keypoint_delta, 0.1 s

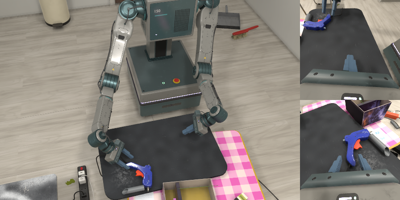R -100 1275 734, 68 71 -19, -27 1 -96, 52. L 190 1238 890, -71 70 -2, -2 0 100, 0. Camera 1619, 0 74 67, 100 0 0

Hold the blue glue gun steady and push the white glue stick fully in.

R513523497499501501500499501 L500500500
